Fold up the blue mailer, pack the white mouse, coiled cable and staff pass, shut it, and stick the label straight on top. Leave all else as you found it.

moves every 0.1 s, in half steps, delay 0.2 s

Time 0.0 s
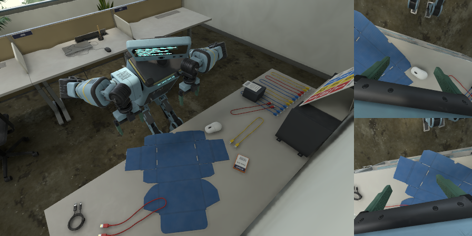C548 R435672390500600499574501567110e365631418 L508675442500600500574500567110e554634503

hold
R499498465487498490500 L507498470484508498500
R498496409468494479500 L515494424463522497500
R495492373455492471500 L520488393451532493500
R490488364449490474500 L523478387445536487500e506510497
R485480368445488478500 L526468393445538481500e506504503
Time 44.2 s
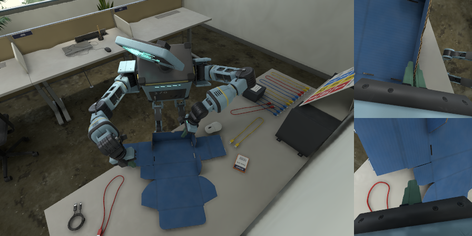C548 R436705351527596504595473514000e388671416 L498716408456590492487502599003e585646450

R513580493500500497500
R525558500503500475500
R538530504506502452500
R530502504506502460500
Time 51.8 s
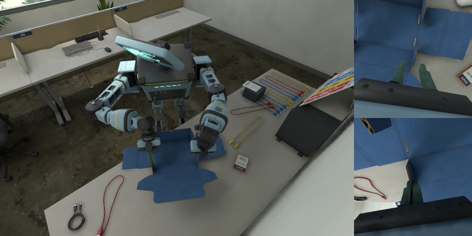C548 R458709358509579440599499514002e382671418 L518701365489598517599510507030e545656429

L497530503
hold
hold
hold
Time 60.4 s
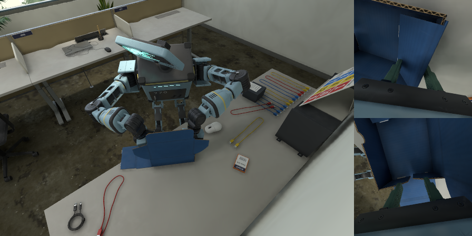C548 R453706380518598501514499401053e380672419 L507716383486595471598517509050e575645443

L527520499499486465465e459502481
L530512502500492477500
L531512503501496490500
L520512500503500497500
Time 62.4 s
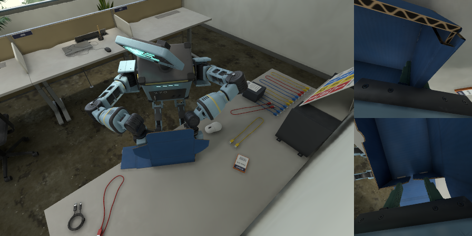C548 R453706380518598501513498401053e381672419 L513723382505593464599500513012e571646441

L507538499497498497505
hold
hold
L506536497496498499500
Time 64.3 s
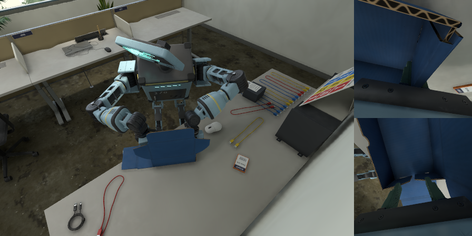C548 R455703380517598502514500401055e383670418 L514722382506593463599499514009e572644442

R428500484479424484489 L500500500500500508500
R434510484475414483500 L501500499499500510500
R436510484475412483490 L501500499499500510500
R435510485475412483500 L501500501499500510500
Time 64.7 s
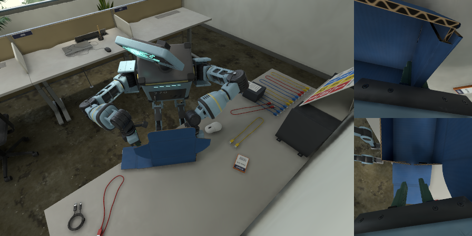C548 R440698378524597499547488412025e371671423 L514721382503593463599502514009e573645442

R432512485475412483492 L501500501499500510500
R431516487476414481500e463518528
R431520487477418483495e470514524 L500500500500500503500
R432534488480436483500
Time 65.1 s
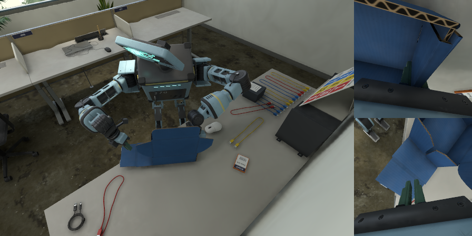C548 R426700375536593500586466462003e360677430 L514721382497592462599509514009e577646444

R436550490487460484500
R448564493494480489500
R462574496499492493500
R487576499501498496500
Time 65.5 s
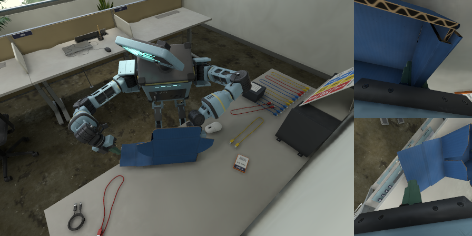C548 R411707372546588506588453509000e354681435 L514721382496592462599510514009e577647444

R507568501
R513542501
hold
hold
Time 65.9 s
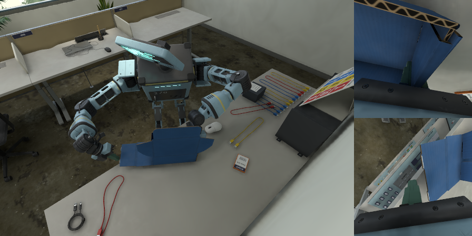C548 R407722372550587508586450512000e352688438 L514721382496592462599510514009e577647444

hold
R518496496
R534490492500500500510
R534476495500500500507
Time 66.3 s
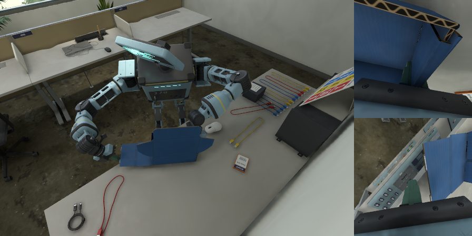C548 R408724372549587507586450512000e352688438 L514721382496592462599510514009e577647444

R525466500500500500514
R525458503499500499500 L497498500500500500500
R528458503500500497533 L497498500500500497500
R535466504501500493500 L497500500501500493500
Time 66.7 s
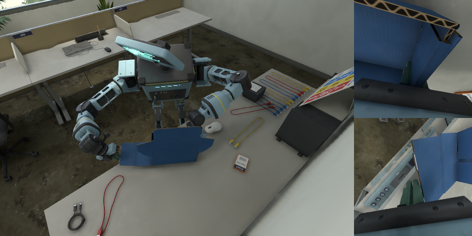C548 R414720371549587507586450512004e355687435 L514722382496592462599510514009e577647444

R540474506500500492525 L497500500500500492500
R541476507500500494500 L497500500501502493500
R540472506501500499525e513488490 L499500501501502493500
R540470506e516486487 L500500500501500493500
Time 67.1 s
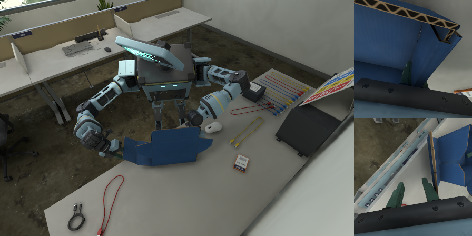C548 R420712371552585507584447512044e357686433 L514722382499593462599507514009e575646443

R540472506500500500516e514488489 L499500499500500494500
R542476506500500497500e517490486 L500500500500500494500
R549478507501500496503
R558484507500500494500
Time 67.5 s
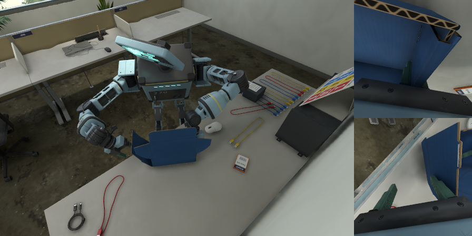C548 R430706373554584508583446512089e360683430 L513721382503593463599502514009e573645442

R565494509501500493497
R569502510500500494500
R571506512500500497481
R572510510497500506500
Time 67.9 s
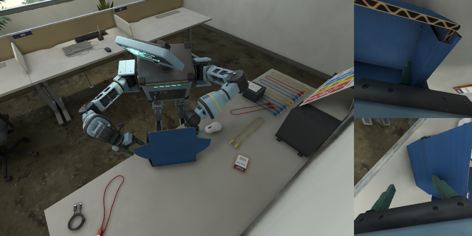C548 R440703374556582508582443512091e366683426 L513721382505593463599501514009e572645442

R568516509494500514493
R555524505487500527500
R534532497479502535500
R517536492471504534500
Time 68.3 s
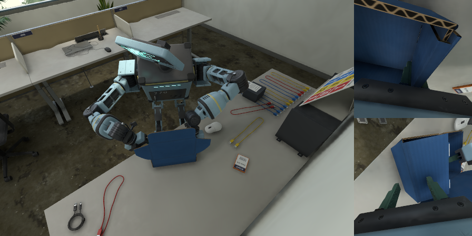C548 R457704376554584506583446512066e374683422 L514722382506593463599500514009e572645442

R507540487467504532492
R502542484466506531500
R499544484467508529490
R494542486469510531492
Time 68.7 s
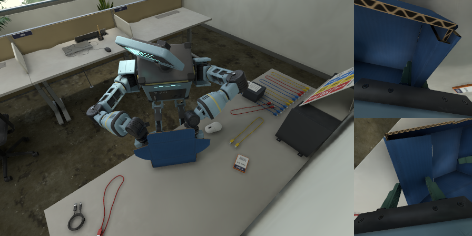C548 R461711375531594488594471518059e380679419 L514722382506593464599499515009e571645441

R494538489473510532493
R485530490481512535500
R473520493490514532460
R473516496496510521490
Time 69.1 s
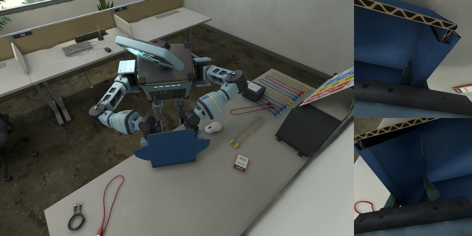C548 R461719372507594466599498515051e385678417 L513722382506593464599499514009e571645441

R470516496497504511490
R483510497500500503490
R494504497501498493490
R504500499503496489490
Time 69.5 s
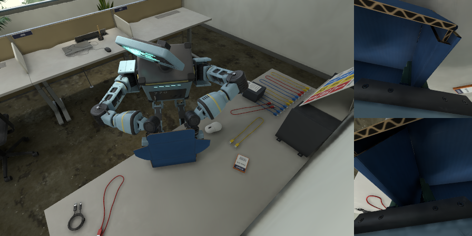C548 R457721371494592462599510510034e387676417 L514722382506593464599500514009e571645441

R507496499504496487490
R506496500503496492500
R503502500
R501504501
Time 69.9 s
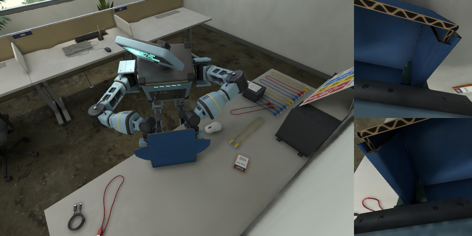C548 R456720371504593463599501513012e382678418 L514722382506593463599499515009e572645441

R501504501
hold
R500500500500500500500 L500500500500500500500
hold
hold
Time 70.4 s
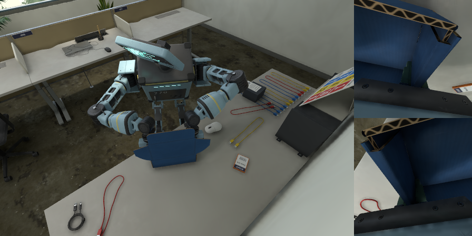C548 R456721371506593463599500514012e382678418 L514722382506593463599499515009e571644441

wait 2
R500506500 L497500500500500503500
R500512503 L496500501499502504500
R500518503
R499522501500500503500
R497528500
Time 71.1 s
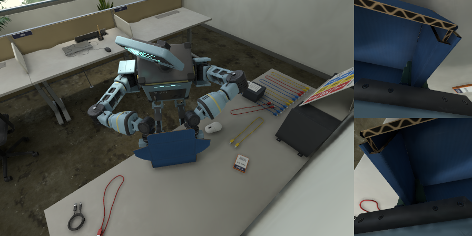C548 R456721371506593463599499514012e382679418 L514722382506593464599499514009e572645441

R497532500 L496496499
R497538500
R496544499
R496544499499502501489
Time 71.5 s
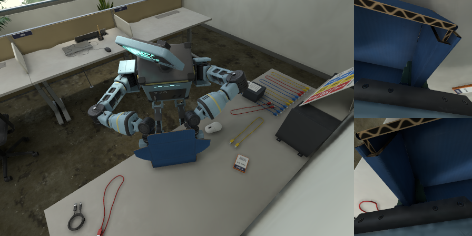C548 R456722371506593463599499514012e382679418 L514722382506593464599499515009e572645441

R496542499497502503500
hold
hold
R496542499496500504505
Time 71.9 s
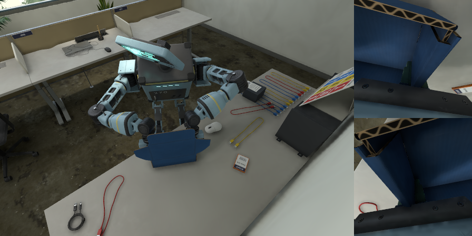C548 R456722371506593465599498514009e382679418 L514722382506593464599499515009e571645441

hold
hold
hold
hold
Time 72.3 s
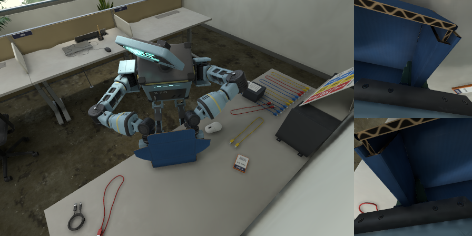C548 R456723371506594465599499514014e382679418 L514722382506593464599499515009e571645441

hold
R496512507493500501507
R494484517493500501512
R494452525
